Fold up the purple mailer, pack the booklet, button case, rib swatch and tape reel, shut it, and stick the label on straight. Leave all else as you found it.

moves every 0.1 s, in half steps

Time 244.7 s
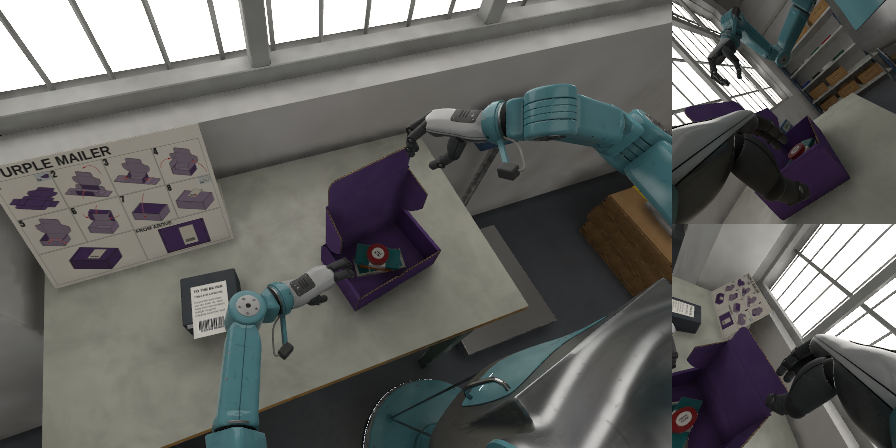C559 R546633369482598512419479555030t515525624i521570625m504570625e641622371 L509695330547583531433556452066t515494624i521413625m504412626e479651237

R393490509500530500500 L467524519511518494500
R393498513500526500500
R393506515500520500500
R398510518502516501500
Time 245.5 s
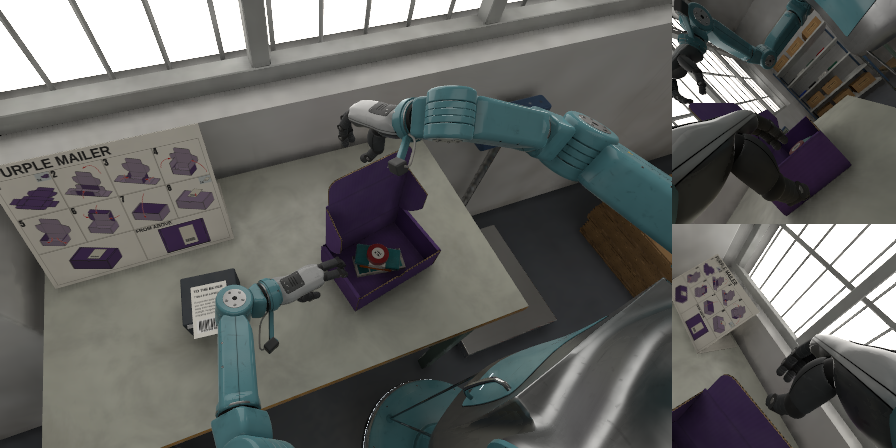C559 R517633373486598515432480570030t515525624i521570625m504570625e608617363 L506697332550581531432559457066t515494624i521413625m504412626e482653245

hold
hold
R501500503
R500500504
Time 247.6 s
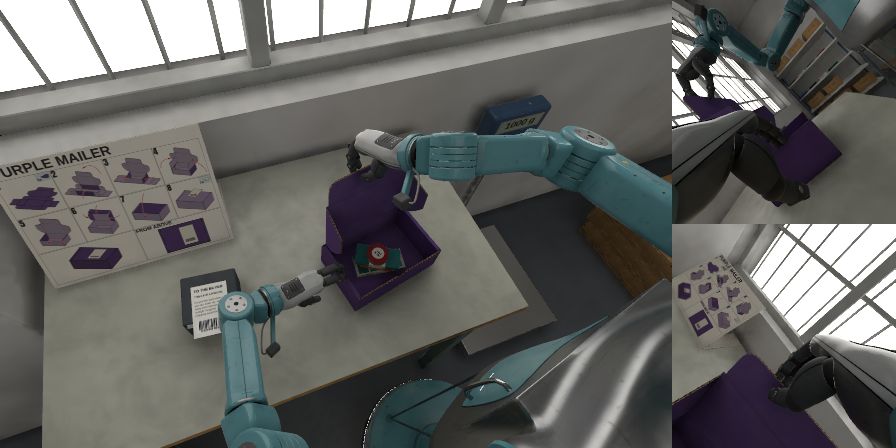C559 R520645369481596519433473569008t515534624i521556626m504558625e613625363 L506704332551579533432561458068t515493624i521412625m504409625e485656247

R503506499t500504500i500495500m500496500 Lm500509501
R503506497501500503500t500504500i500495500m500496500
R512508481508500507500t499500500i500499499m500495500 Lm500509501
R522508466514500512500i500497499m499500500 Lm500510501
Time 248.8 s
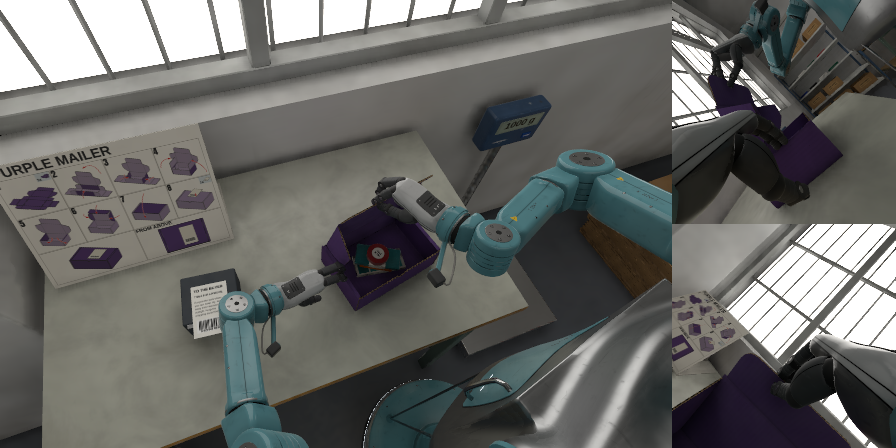C559 R530650354453574548449433553000t516540623i521552626m505551623e623639362 L507703332551579533433561458066t515493624i521414626m504411626e485656247

R501548498524500520500e517538485
R499558504521500517500e515538484 Li500499500m501512499
R495548507512500509500e509526488
R495526507503500503500t504531484m500492496 Li501498500
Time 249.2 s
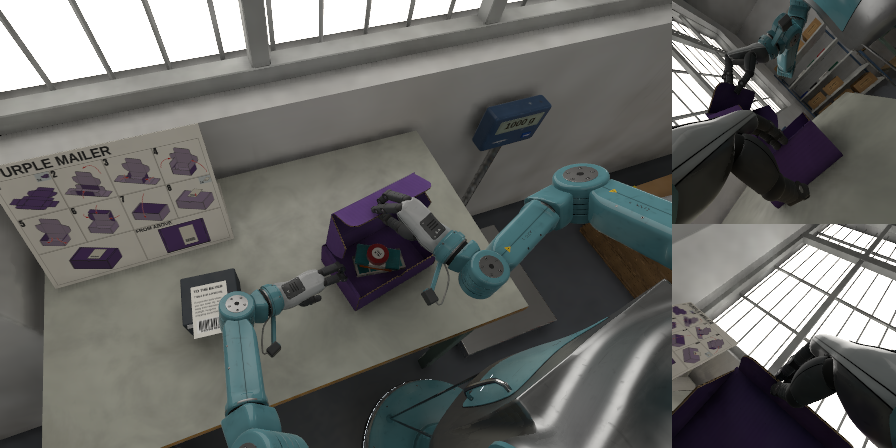C559 R530656353444559558459419542000t516539624i521552626m504551624e626646359 L507703332551579533433561458066t515493624i521414626m504411625e485657247

hold
Lm501513499
R497514503
R499526502503500499500
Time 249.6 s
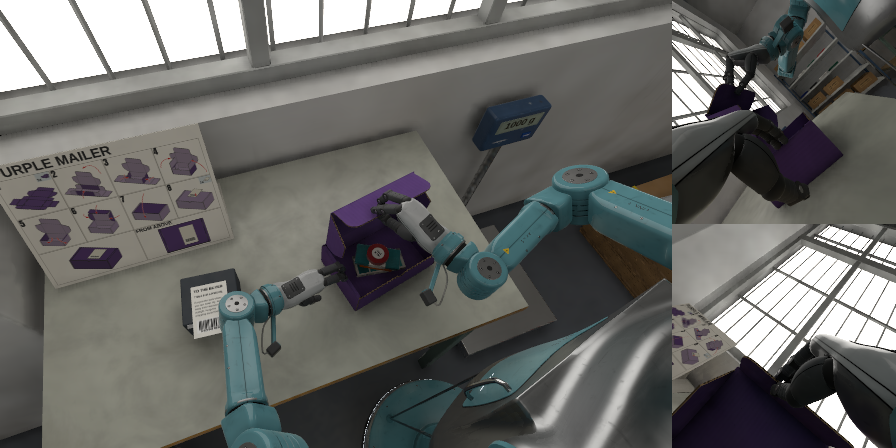C559 R530657353443558558460418542000t516539624i521552626m503551624e626646359 L507703332551579533433561458066t515493624i521413626m504411625e485656247

R501540498504500501500t503525488i499482491m501494497 Li500498500
R501542498t501509497i500494498m500498499
R499538497t500500499i500501500m500499500 Lm500514498
R498534499t500500499i500501500m500499500
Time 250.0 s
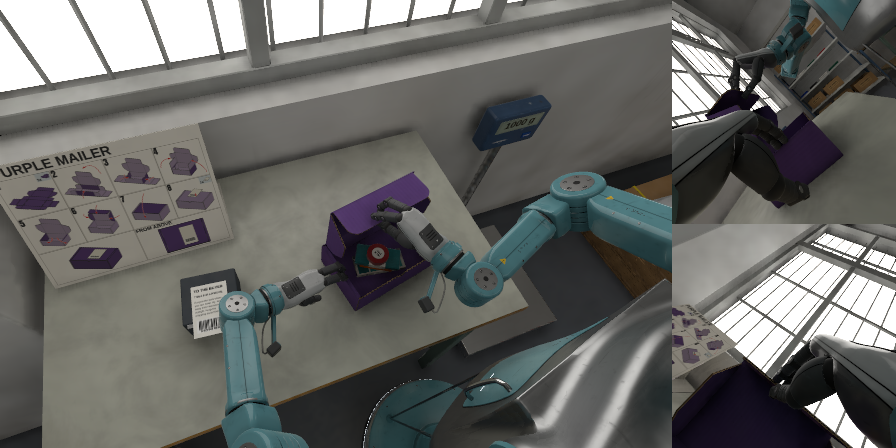C559 R530661352442554560462416539002t515536624i520553626m503554624e627649357 L507703332551579533433561458067t515493624i521412626m504412625e485656247

R498530499495500496500t500503499 Li500499499
R497530501495500496500t500503499i500500499m500498499e499502497 Li500500499
R497532503t500501499i500504499m500501499
R496534505t500496499i500512499m500507499 Li500501500
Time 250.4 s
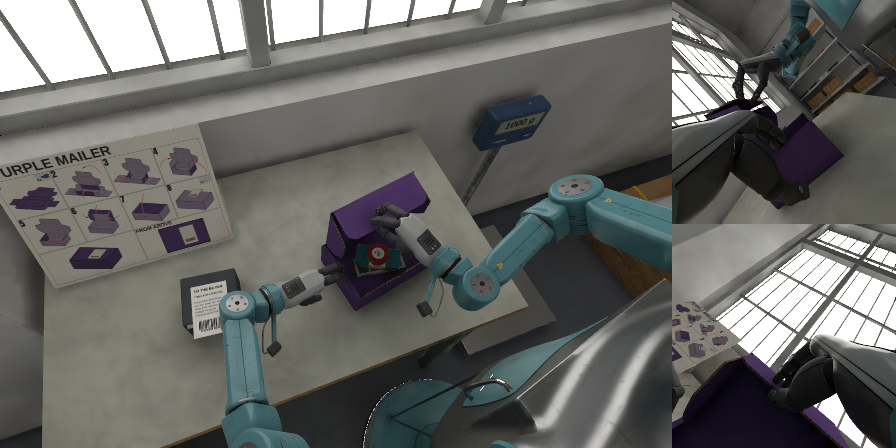C559 R531666352443556560461417540011t515531625i520555626m502559625e627651356 L507703333551579533432561458066t515493624i521412625m504413625e485656247

R496534505t501501498i501508499m501502499 Li500501501
R494530509t500496499i501508500m502506499 Lm501513500
R494528510t500491500i501508500m503510500
R493528512i500509501m502513500
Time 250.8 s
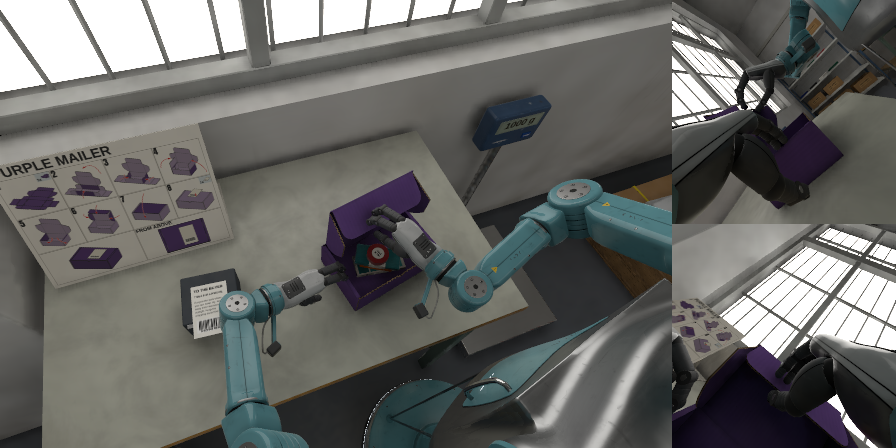C559 R530672353443557559461418541025t515527624i521566625m504569624e627653355 L507703333551579533433561458066t515493624i521412625m504412625e485656247

R491528512t500497501i500503500m502507500
R490526513t500495501i500505500m501507500
R490524515t500493501i500507500m501507500
R490522515t500493500m500506500e495496502 Li499501500
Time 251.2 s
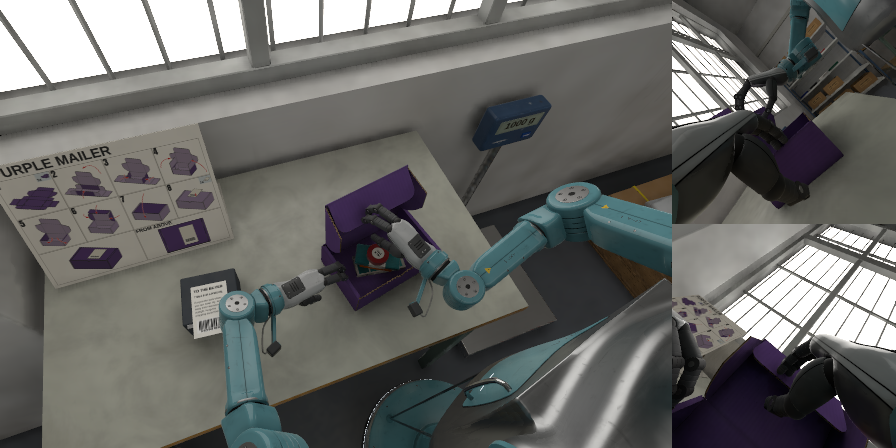C559 R529676355443556560461417541040t515521625i521572625m506580625e627654354 L507703333551579533433561458066t515493624i521412626m504412625e485656247

R494516510497498497500t500497500i500503500m500501500 Li499502500
R514490482491500490500t500494500i500506500m499502501
R531460454483500484500t500490500i500510500m499506500
R529440460475500477500m499507500e502476518
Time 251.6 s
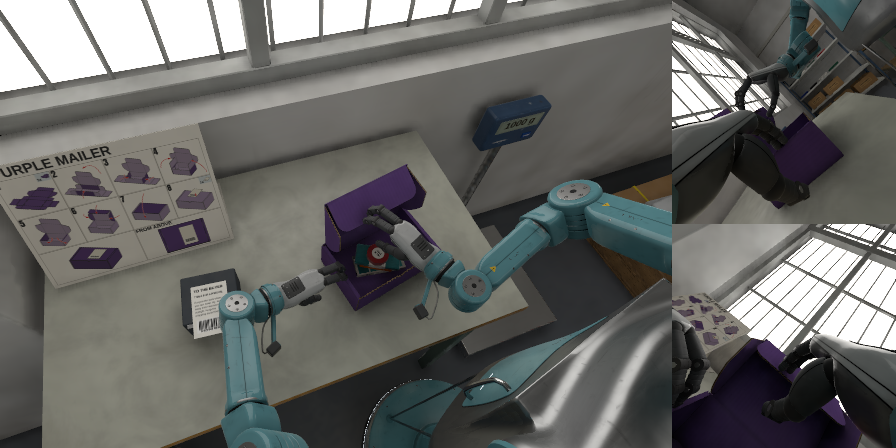C559 R532674351446563555456423546058t515512625i521582626m505588625e628653355 L507703333551579533433561458066t515493624i521413625m505412625e485656247

R514434480472500474500m499504500e487462523
R501440498472500472500i500502500m499498501e478458522 Lm500513500
R494448510472500472500m500496501e476458518 Li500501500
R488452519472500472500e474456517 Lm500514499
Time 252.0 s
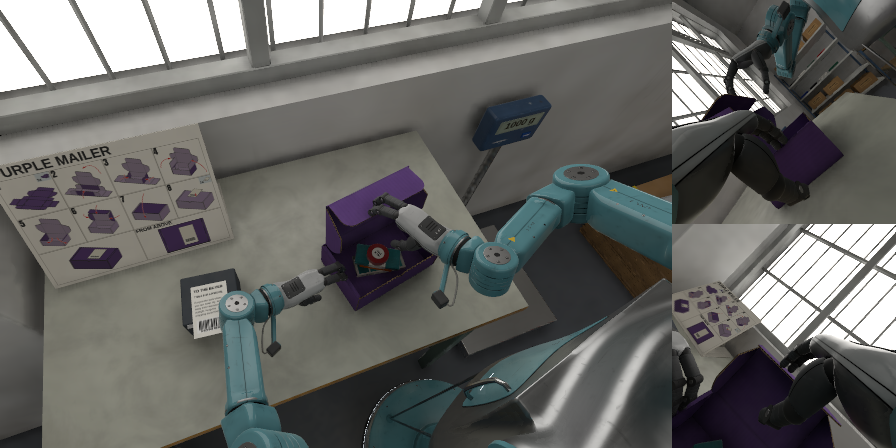C559 R534662349461583540442444559067t515506625i521588626m504590625e625644360 L507703333551579533433561458066t515493624i521413625m504412626e485656247

R484458524472500472500m500498500e473456515 Li501501500m500514499
R483462528472500474500e470456510
R481462527472500474500i500499500e471456508
R481462527474500474500e467454506
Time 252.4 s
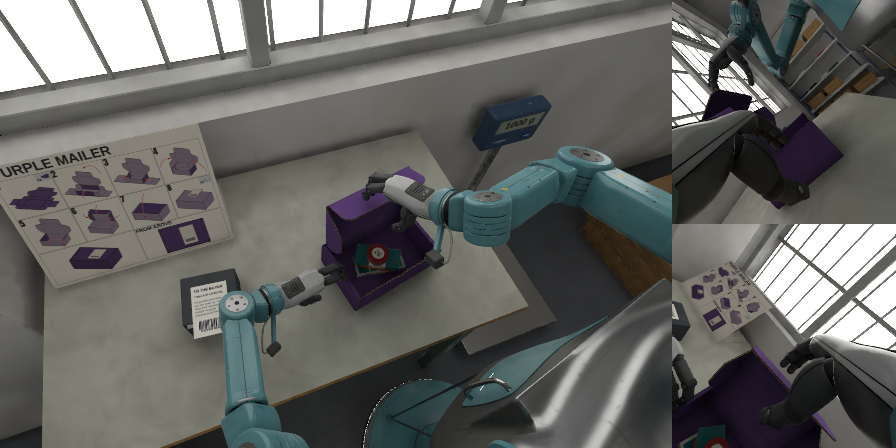C559 R531654354479595522434470568066t515506625i521588626m504588626e619635362 L507703333551579533433561458066t515493624i521413625m504412626e485656247

R483466526475500475500
R489480517483500484500
R495492507
Lm500514498
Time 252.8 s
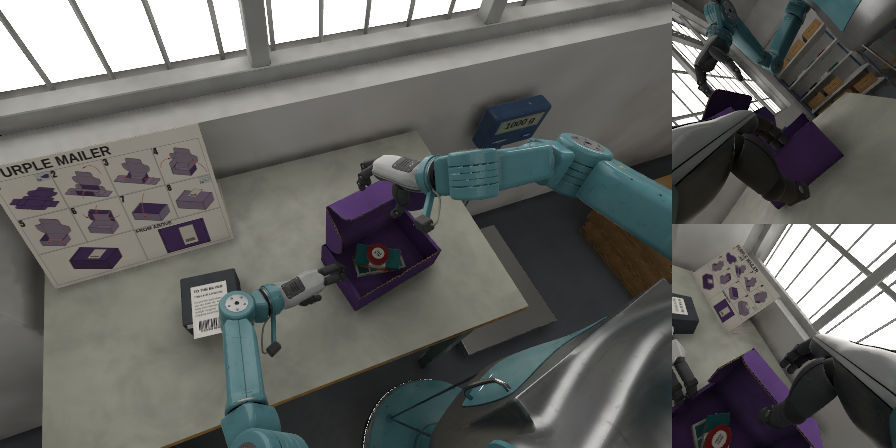C559 R529649356491599510431487571066t515506625i521587626m504588626e614629363 L507703333551579533433561459066t515493624i521413625m504412626e485656247

hold
R493502506499500497500t500501500i500498500m500497500
R469502529491498490500t500503500i500496500m500496500
R445502551481498484500i500496500m500495500
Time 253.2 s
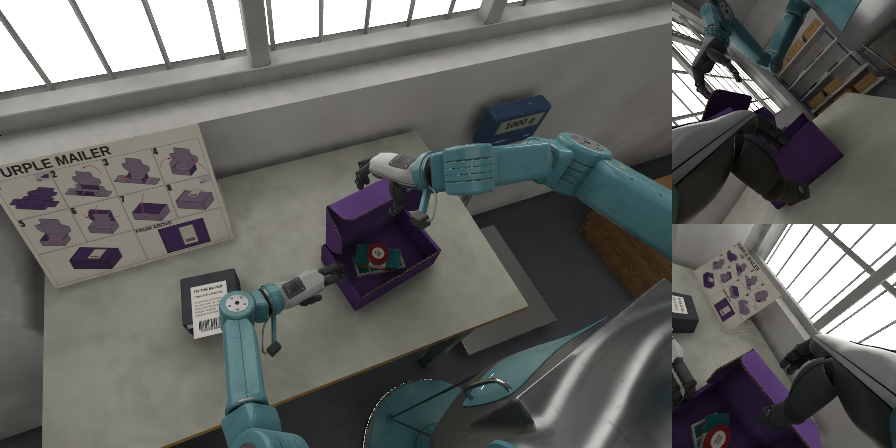C559 R527649359493600507430490571063t515507625i521585626m504586626e612628362 L507703333551579533433561459065t515493624i521414625m504413625e485656247

R447518557477500489500t500504500 Li499499500m500513499
R466536547477500497500t500502500m500499500
R488542525473502504500t501511499i500493499m500496499
R502536505467504508500t500500499i500499500m500499500
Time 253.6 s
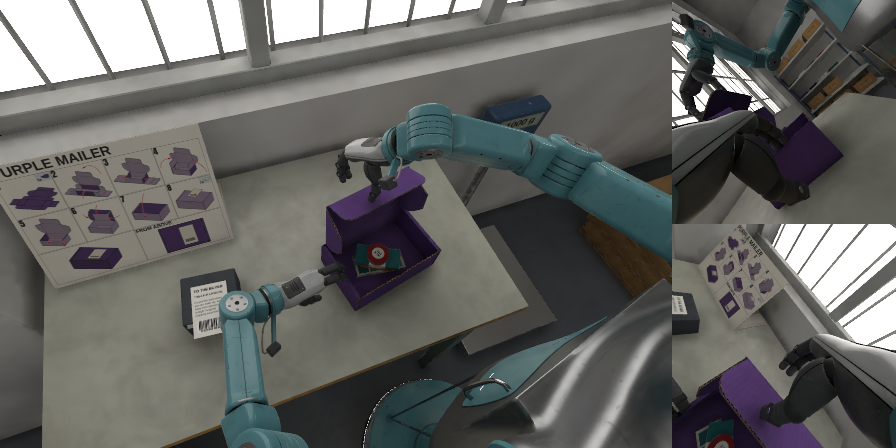C559 R520655367498599488430507571055t515512625i521582625m504582625e607627360 L507703332551579533432561459066t515493624i521413625m504413625e485656247

R508534497464506509500t500499500i500501500 L499518497
R509534495465506507500m500502500
R509536495465504507500t500498500 Li501499499
R510536496464504509500t500502500i500498500m500498500
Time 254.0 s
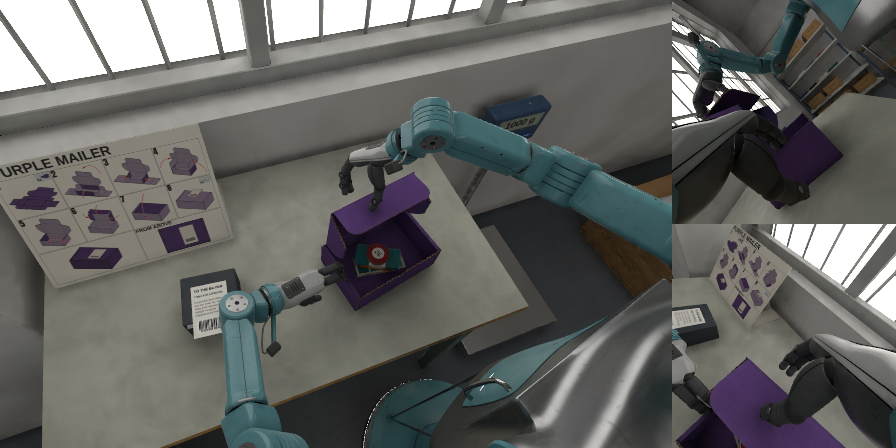C559 R521661364491592463432522570057t515510624i521582625m504582625e611634359 L507703332551579533432561459066t515493624i521413625m504413625e485656247

R512536492464504509500t500507500i500496500
R514536486471504508500t500510500i500494500m500497500 Li500500501m501513500
R519532469495500507500t500501500i500501500m500501500e538534498
R525528454519496507500t499496500i500504500m500503500
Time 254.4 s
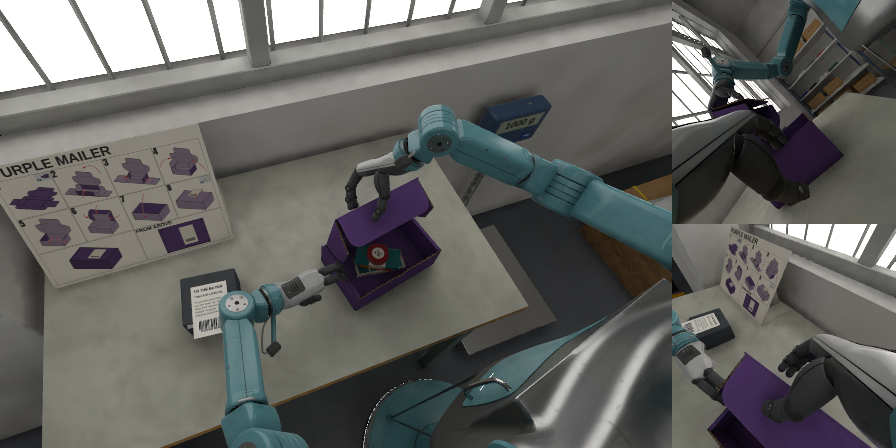C559 R524667360485584447432530567048t516516624i521578625m504580625e618642359 L507703333551579533432561459067t515493624i521412625m504412625e485656247

R529526449532496506500t499493500i500506500m500504500
R527528453537498504500t499494500 Li500501500
R524534456538500502500 Lm500514499
R522542455537500500500t499496500i500503500m500503500
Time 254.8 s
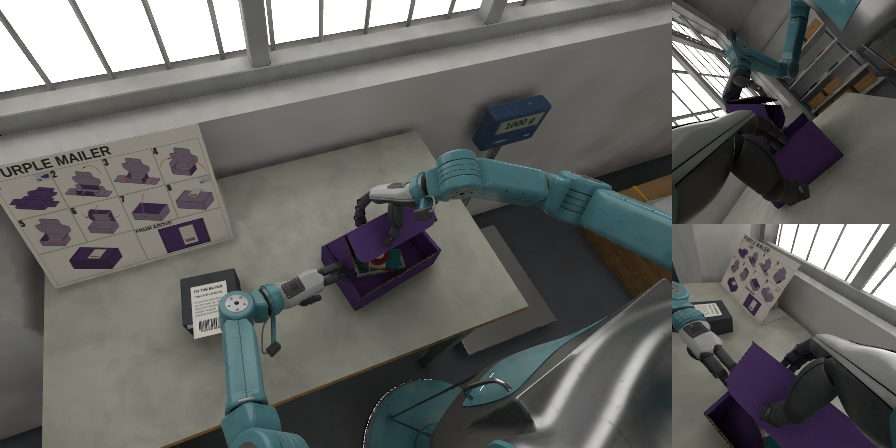C559 R530673351482594470430509571061t515508624i521584625m504584625e625648357 L507703332551579533433561458066t515493624i521412626m504412626e485656247

R521552459538502498500t499495500i500504500m500504500
R517556464537504500500i499504500m500504500 Li500501500
R509548478529504503500
R504536491519502506500t499500500
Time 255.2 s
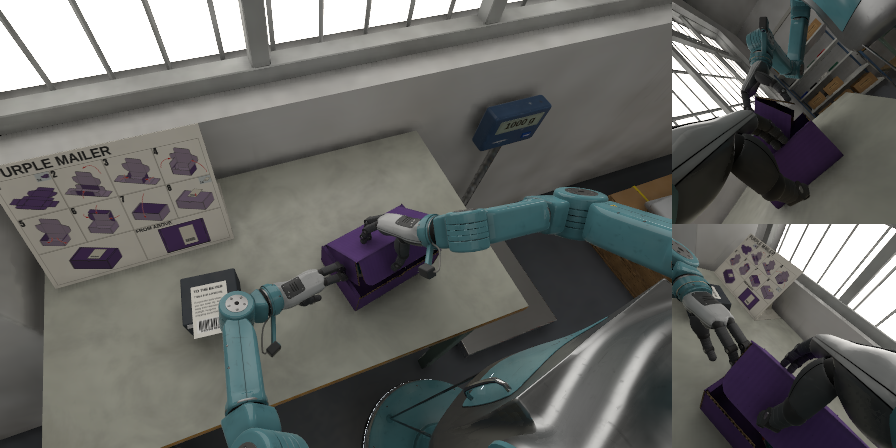C559 R534683345481598494432491573072t515502624i521589625m504589625e628655353 L507703332551579533433561459066t515493624i521412626m504412625e485656247

R500530500515500506500t500509500i500495500m500497500
R499528502514500503500
R500530500514500503500e507508494
R502530494515500506500m500497500 Li499501500
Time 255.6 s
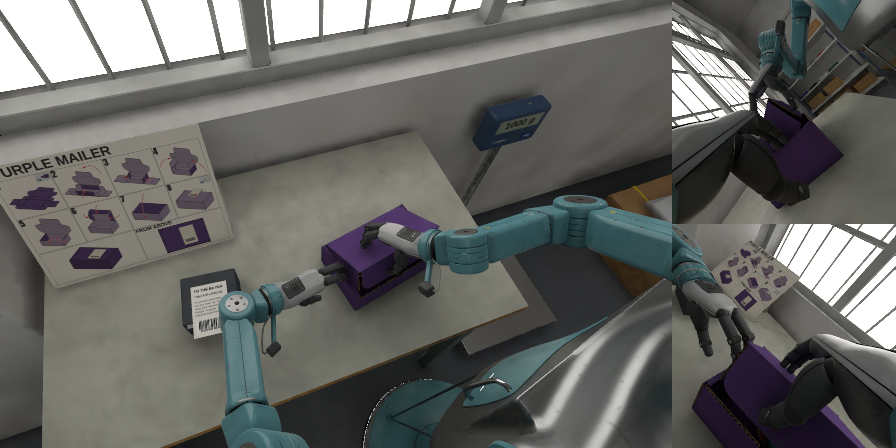C559 R534688344477597505432480571066t515506624i521586625m504587625e629658351 L507703332551579533433561458066t515493624i521412626m504412625e485656247

R506530491518500509500m500498500 Lm501514498
R508528486520500510500
R512522481518500503500 Li500502499
R513516477516502498500 Lm500514499
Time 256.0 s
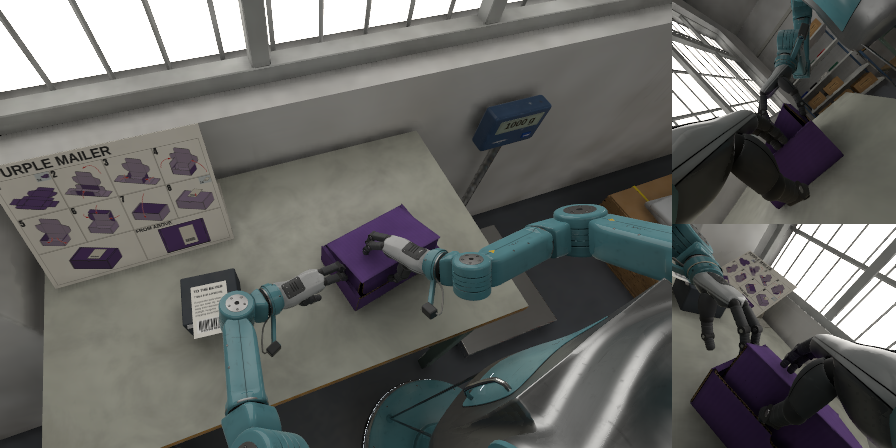C559 R535693342471594518434467568065t516508624i521587625m504588625e632662348 L507703333551579533433561458066t515493624i521413625m504413625e485656247

R512510475514502497500t499501500i500498500m500498500
R512510475510502496500t500499500
R512518475502502490500t500496500i501500500m500500501 Li500500501
R512524475494500489500
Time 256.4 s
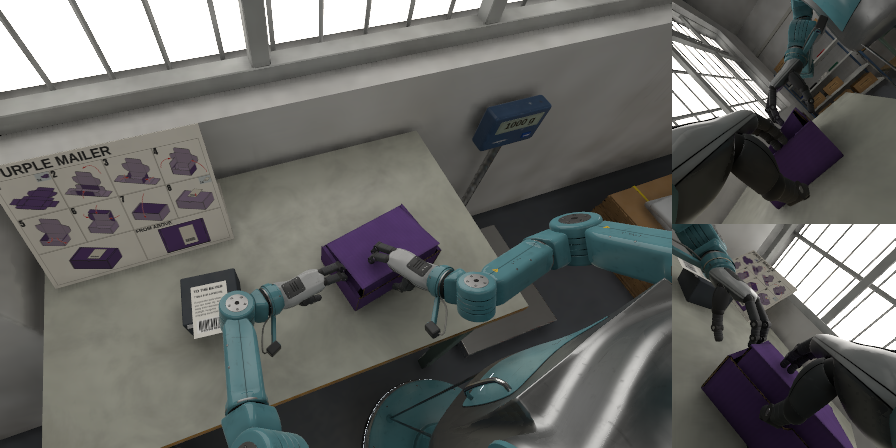C559 R538695337475594525434465566064t515509624i521587625m504588625e631665345 L507703333551579533433561459065t515493624i521414625m504413625e485656247

R509526484493500491500m500499500e497502497 Li501499501
R503522493
R500520500i499500500m500497499
R500518500
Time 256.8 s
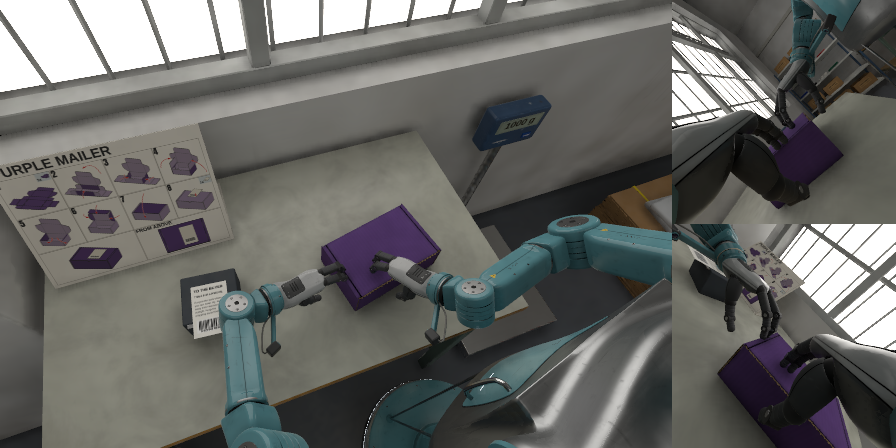C559 R540700335479595522433469567067t515506624i522587625m504589625e631665344 L507703332551579533433561459066t515493624i521413626m504412625e485656247

R499512502m500496500
hold
R500508500
Rm500496501
R500504500 Li500499500
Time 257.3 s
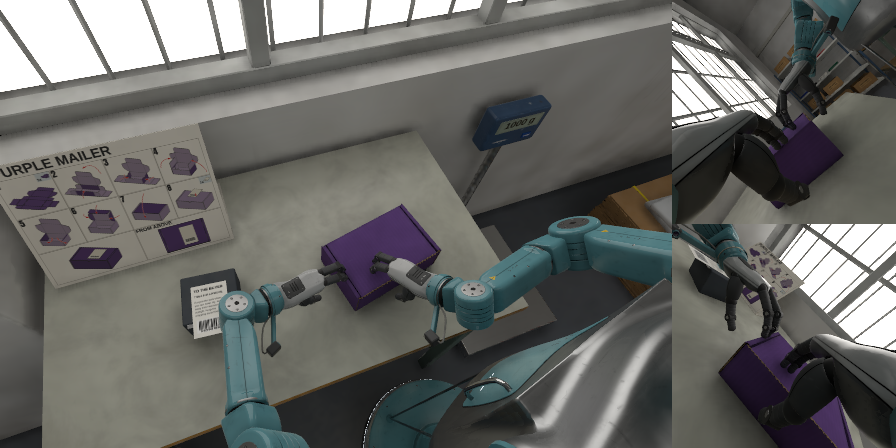C559 R540701335478595523433468567067t515506624i521587625m504589625e631666343 L507703332551579533433561458066t515493624i521413626m504412625e485656247

R499480502
R503452503t500503500i500497500 L499514497
R520438514499498502500t500508500i500491500m500494500e513480527 L497492497
R543442528t500512500i500488500m500489500e539474537 L495466496493500506500t500497500i500502500m500508500
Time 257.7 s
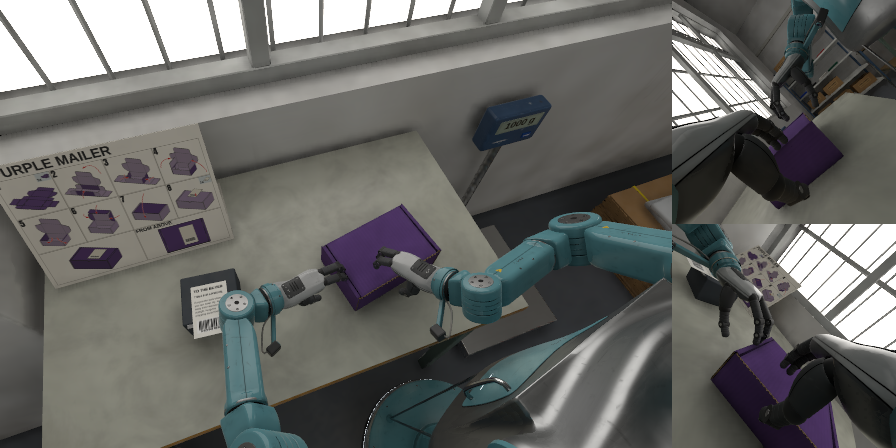C559 R542693336478595522433469567060t515509624i521584625m504584626e632664346 L507702332551580532432560458064t515493624i521412626m504416625e484656247

R567454542502498501500t500503500i500498500m500498499e568470540 L496446505491498512500t500495500i500504500m500498500
R581464550502498501500t501514498i500492499m500494498e591466536 L499438514489496517500m500490501
R589470553502498501500t500502500i500496500m500497500e606460531 L503448525484496524500t500495500i500504500m500492500
R589470553501498503500t500503500e610450527 L503458531481494527500t500496500i500504500
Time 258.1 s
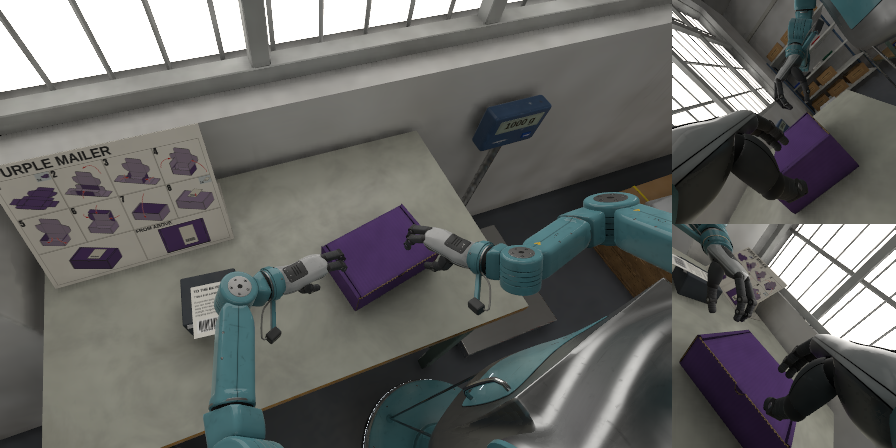C559 R558684346477595523432467565040t516521624i521575625m504576624e650656354 L506691335540588526426548452059t515489624i521416626m504414625e478648245

R589470553501498503500t500508499i500494499m500497500e614440517 L504464534480494529500t500496500i500505500e477450532
R581470550502498501500t499500500i501500500m500499500 L504466532480494529500t500496500i500505500
R552482532t500499500i500501500 L504468532480494529500t500496500i500505500
Ri500503501 L505472530481494527500t500496500i500505500
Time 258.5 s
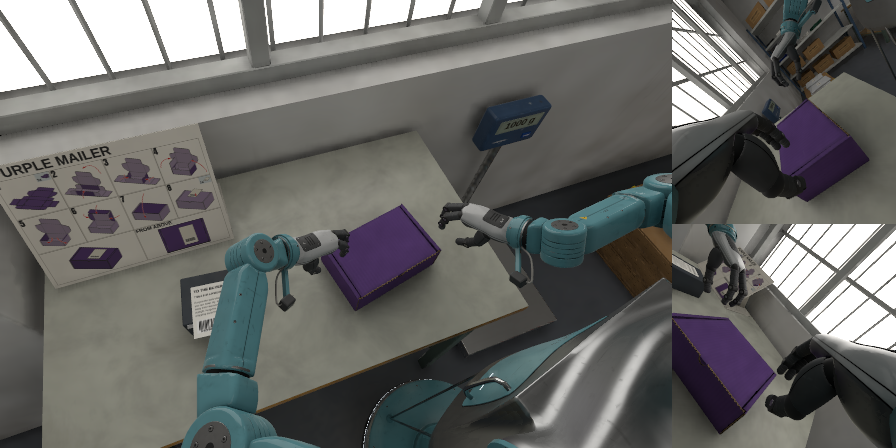C559 R574678355475594523431466564037t515522624i521573625m504574625e671645356 L506684341519597513421523443052t516484624i521422626m504413625e475638253

L501482520489496517500t500497500i500506500
R498500499 Lt500497500i500506500
Lt500497500i500506500
L500500500500500500500t499497500i500506500
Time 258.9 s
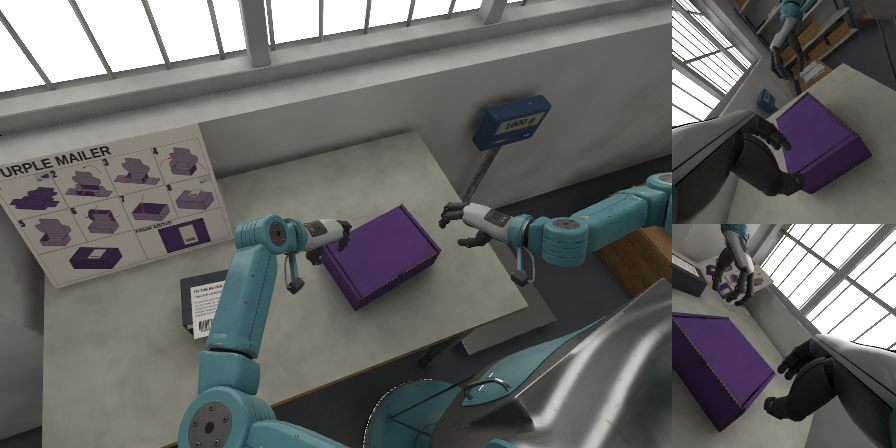C559 R574678355475594523431466564039t515520624i521574626m504574625e671645356 L506682343511599508421514441045t516480624i521429626m504413625e475635257

L500500500t499497500i500506500
Lt500496500i500506500
Lt500496500i500506500
Lt500496500i500506500
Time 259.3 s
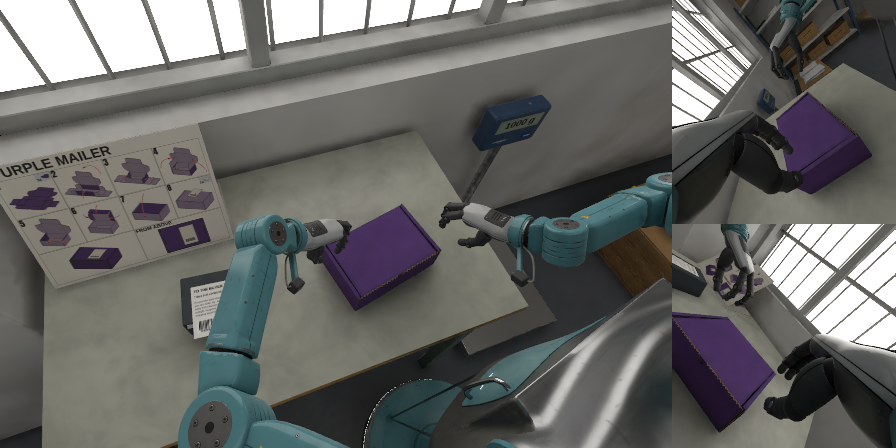C559 R574678355475594523431466564039t515520624i521574626m504574625e671645356 L506682343511599508421514441037t515476625i521436626m504413625e475635257

Lt500496500i500506500
Lt500496500i500506500
Lt500496500i500507500
Lt500496500i500507500
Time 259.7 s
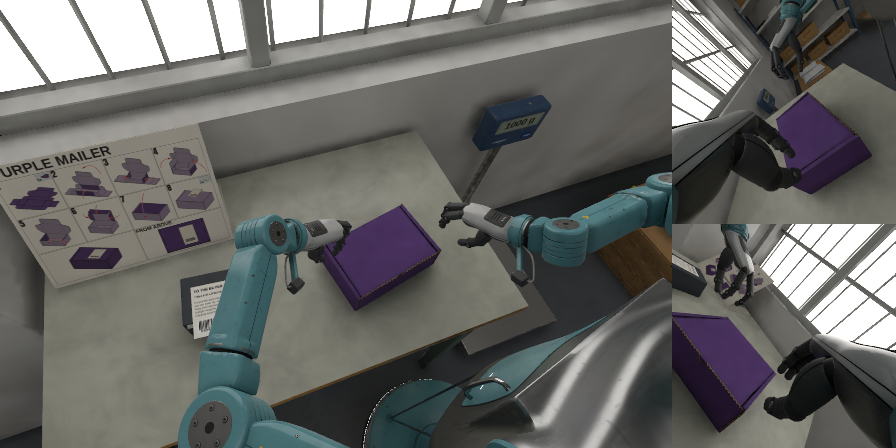C559 R574678355475594523431466564039t515520624i521574626m504574625e671645356 L506682343511599508421514441029t515472625i521444626m504413625e475635257

Lt500496500i500506499
Lt500496500i500504499
Lt500496500
Lt500496500
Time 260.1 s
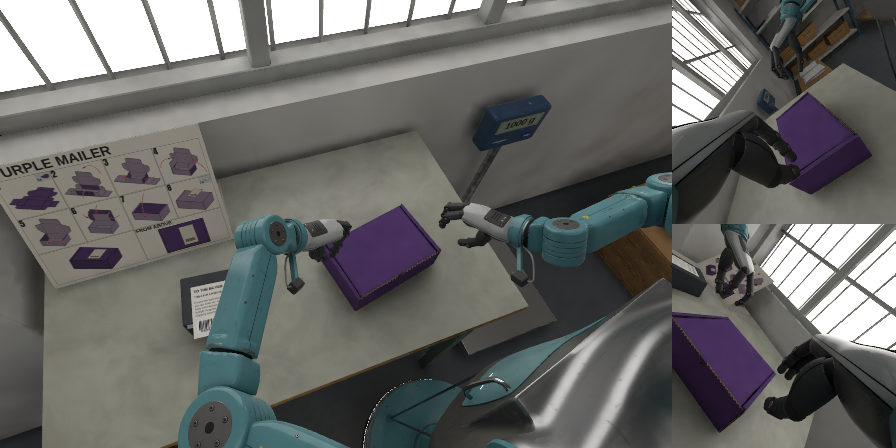C559 R574678355475594523431466564039t515520624i521574626m504574625e671645356 L506682343511599508421514441021t515467625i521450625m504413625e475635257

Lt500496500
Lt500496500
Lt500496500
Lt499496500
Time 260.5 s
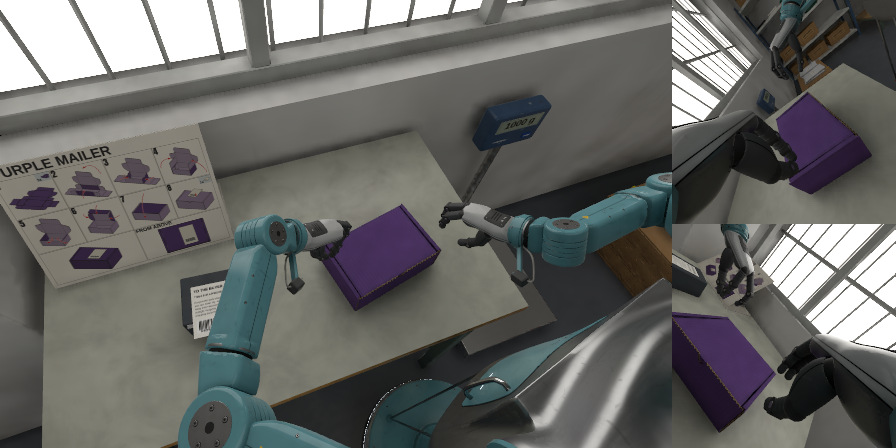C559 R574678355475594523431466564039t515520624i521574626m504574625e671645356 L506682343511599508421514441017t516463625i521450625m504413625e475635257

Lt499496500
Lt500495500
Lt501494498i499504499m500503500
Lt500498499i500501500m500501500
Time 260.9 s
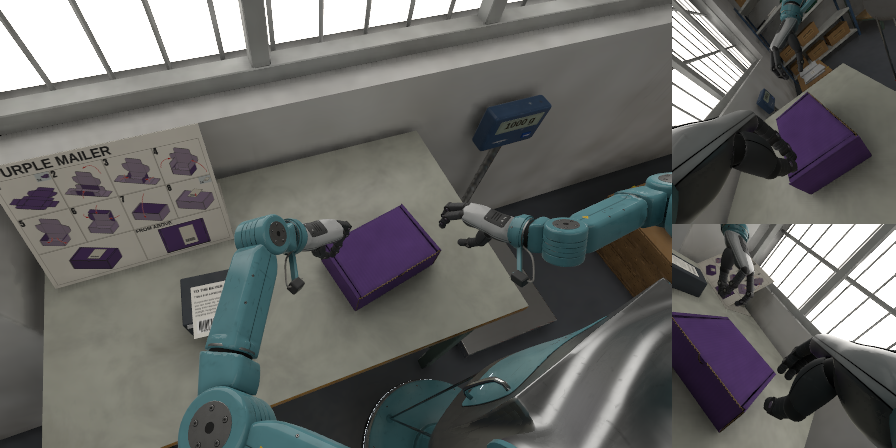C559 R574678355475594523431466564039t515520624i521574626m504574625e671645356 L506682343511599508421514441014t515459625i521449626m504413625e475635257

Lt500497499m500505500
Lm500505500
Lt500497500
Lm500505500
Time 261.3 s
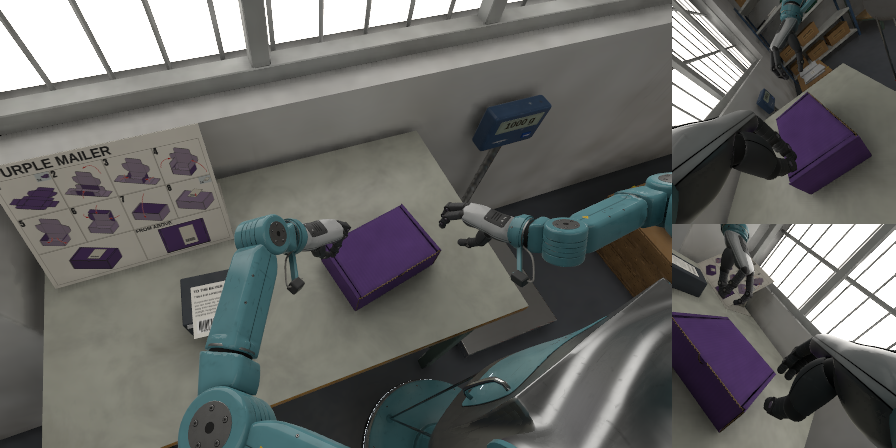C559 R574678355475594523431466564039t515520624i521574626m504574625e671645356 L506682343511599508421514441011t515459625i521448626m504418625e475635257

Lm500505500
Lm500505500
Lm500505500
Lm500505500
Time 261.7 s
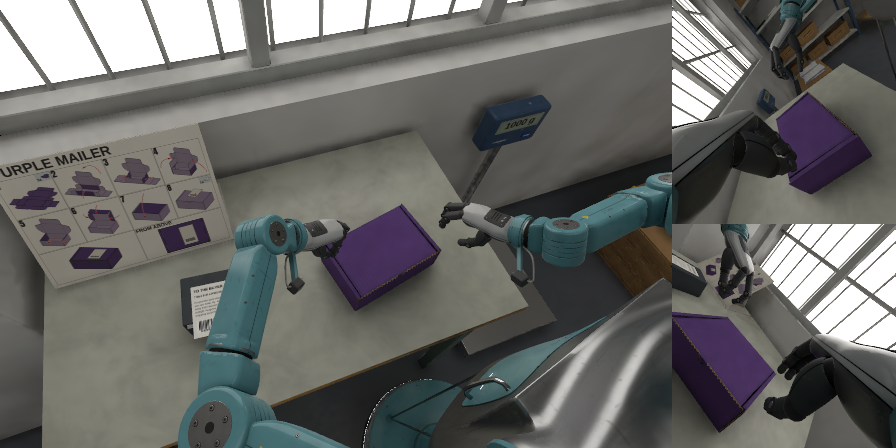C559 R574678355475594523431466564039t515520624i521574626m504574625e671645356 L506682343511599508421514441008t515459625i522448626m504424625e475635257

Lm500505500
Lm500505500
Lm500505500e508516501
Lm500505500e515534500
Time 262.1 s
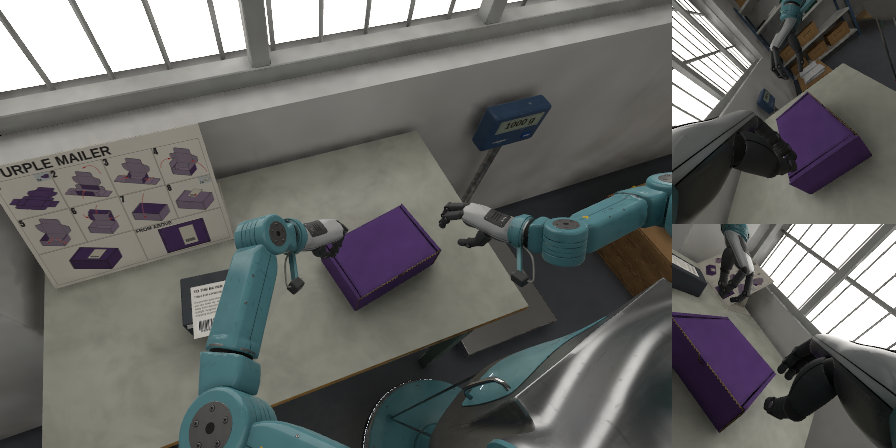C559 R574678355475594523431466564039t515520624i521574626m504574625e671645356 L506682343511599508421514441005t515459625i522448626m504430625e475636257

Lm500505500e521542502
Lm500505500e525544503
Lm500505500e526542506
Lm500505500e527542507
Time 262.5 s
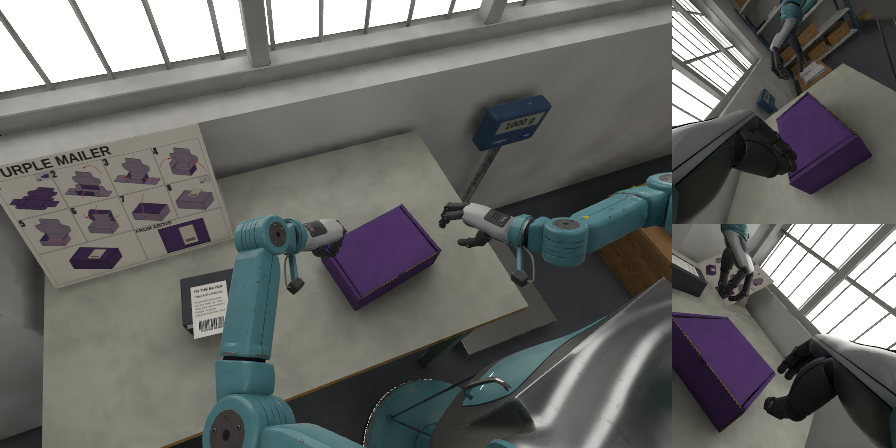C559 R574678355475594523431466564039t515520624i521574626m504574625e671645356 L506682343511599508421514441002t515459625i522448626m504436625e480645257

Lm500505500e530540510
Lm500505500e529532509
Lm500505500
Lm500505500
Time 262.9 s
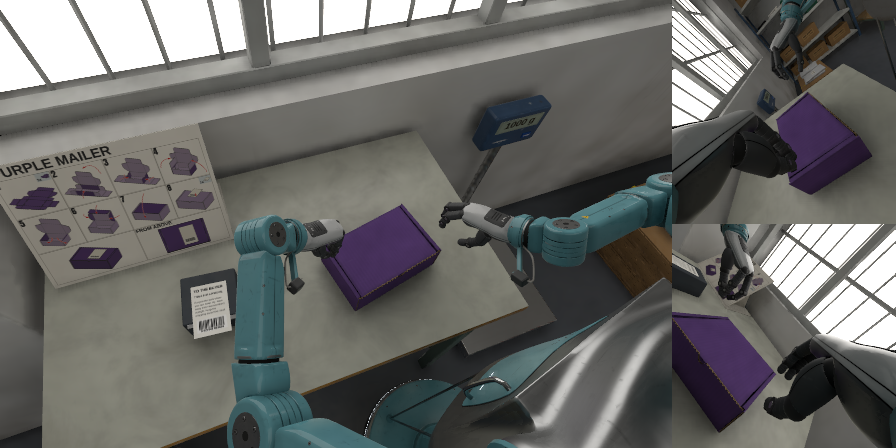C559 R574678355475594523431466564039t515520624i521574626m504574625e671645356 L506682343511599508421514441000t515459625i522448626m504442625e485652259

Lm500505500
Lm500505500
Lt501494498i499504498m500501499
L486502488503494497500t501496499i499502499m500498500
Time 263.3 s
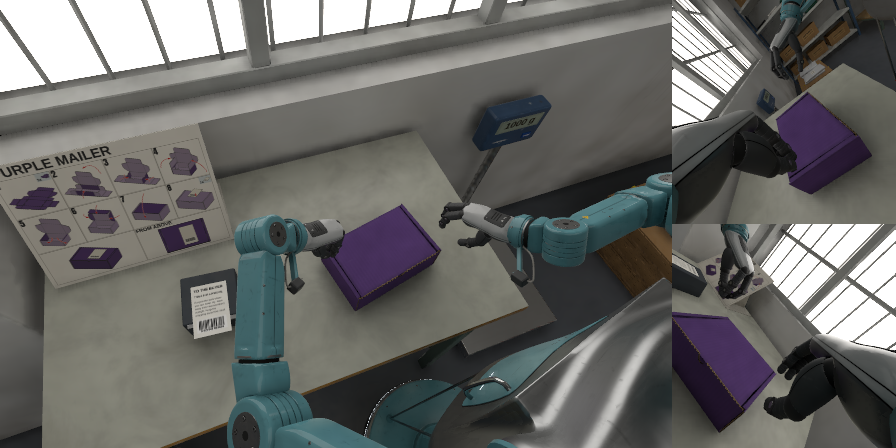C559 R574678355475594523431466564039t515520624i521574626m504574625e671645356 L506682343511599508421514441000t515458625i521448626m504448625e485652259

L459504462509482493500t501504499i500495500m500492500
L439506443513472488500t501513500i500490500m500488501
L433508437516470487500t500516500i500486500m500488500
L434508439517470485500i500488500
